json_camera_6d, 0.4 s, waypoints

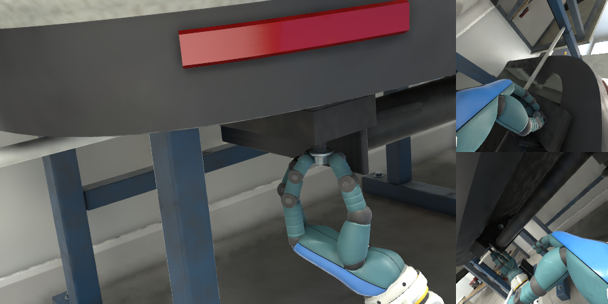R 320 51 682, -86 22 -46, -50 -18 85, 96, tips 15 -12 123, 21 106 124, 4 106 125. L 91 13 635, -11 -96 -27, 88 3 -47, 15, tips 16 -31 124, 23 -61 125, 6 -61 124. Base. Camera 363, -11 -96 -27
{"right": {"position": [0.320, 0.051, 0.682], "rotation": [-0.104, -0.960, -0.261, -0.499, -0.177, 0.849], "gripper": 0.096, "thumb": [0.015, -0.012, 0.123], "index": [0.021, 0.106, 0.124], "middle": [0.004, 0.106, 0.125]}, "left": {"position": [0.091, 0.013, 0.635], "rotation": [-0.457, 0.294, -0.840, 0.882, 0.030, -0.469], "gripper": 0.015, "thumb": [0.016, -0.031, 0.124], "index": [0.023, -0.061, 0.125], "middle": [0.006, -0.061, 0.124]}, "base": [0.000, 0.000, 0.000]}

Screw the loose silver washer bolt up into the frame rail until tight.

{"right": {"position": [0.320, 0.052, 0.682], "rotation": [-0.105, -0.959, -0.262, -0.498, -0.177, 0.849], "gripper": 0.096, "thumb": [0.015, -0.012, 0.123], "index": [0.021, 0.106, 0.125], "middle": [0.004, 0.106, 0.125]}, "left": {"position": [0.090, 0.015, 0.634], "rotation": [-0.954, 0.178, -0.241, 0.278, 0.228, -0.933], "gripper": 0.000, "thumb": [0.017, -0.048, 0.119], "index": [0.022, -0.053, 0.123], "middle": [0.005, -0.055, 0.122]}, "base": [0.000, 0.000, 0.000]}
